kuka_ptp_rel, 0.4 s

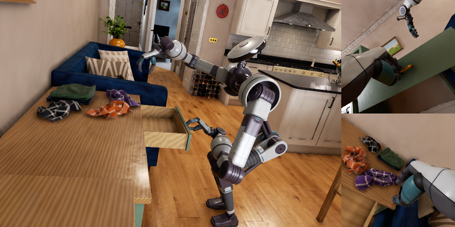R joints 129 66 -71 115 69 -80 48, 752 -312 1047, 9 1 -100, 100 1 9, 45, tips 21 25 153, 30 91 155, 6 91 154. L joints 56 25 -98 126 -91 -98 79, 432 -74 724, 93 2 -36, -36 -1 -93, 0, tips 22 -54 151, 34 -67 153, 6 -66 153. Torso joints 281. Base. Camera 911 1529 1436, -20 -91 -35, -98 15 15

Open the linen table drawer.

R: GRIP(45.1)
L: PTP_REL {A1 -2.88, A2 0.10, A3 1.42, A4 0.36, A5 -2.03, A6 1.77, A7 -0.52}
